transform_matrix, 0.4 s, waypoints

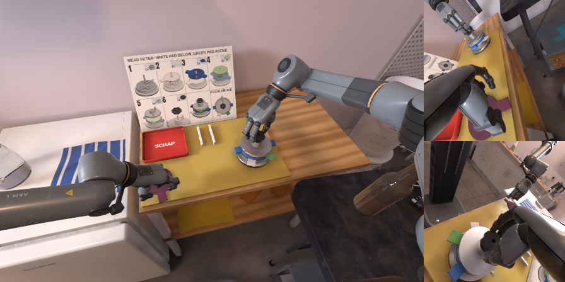R 566 -204 123, -1 -1 -100, -50 87 -1, 39, tips 16 18 123, 26 74 125, 6 72 125, -14 43 56. L 417 130 50, 0 1 -100, -45 89 1, 27, tips 17 -16 108, 27 -76 109, 6 -44 75, -13 -40 67. Base. Head -5 50. Camera 128 -6 628, 64 -6 -77, -9 -100 0
right matrix: -0.866 -0.500 -0.006 0.566 -0.500 0.866 -0.010 -0.204 0.010 -0.005 -1.000 0.123; gripper: 0.039; thumb: 0.016 0.018 0.123; index: 0.026 0.074 0.125; middle: 0.006 0.072 0.125; ring: -0.014 0.043 0.056
left matrix: -0.895 -0.447 0.002 0.417 -0.447 0.895 0.009 0.130 -0.006 0.007 -1.000 0.050; gripper: 0.027; thumb: 0.017 -0.016 0.108; index: 0.027 -0.076 0.109; middle: 0.006 -0.044 0.075; ring: -0.013 -0.040 0.067
base: 0.000 0.000 0.000
head: -0.088 0.873

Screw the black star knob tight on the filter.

right matrix: -0.944 0.329 -0.009 0.566 0.329 0.944 0.005 -0.206 0.010 0.002 -1.000 0.125; gripper: 0.024; thumb: 0.021 0.042 0.118; index: 0.025 0.061 0.122; middle: 0.006 0.062 0.122; ring: -0.013 0.042 0.057
left matrix: -0.888 -0.460 0.000 0.416 -0.460 0.888 0.010 0.129 -0.004 0.009 -1.000 0.051; thumb: 0.017 -0.016 0.107; ring: -0.013 -0.040 0.066
head: -0.087 0.871
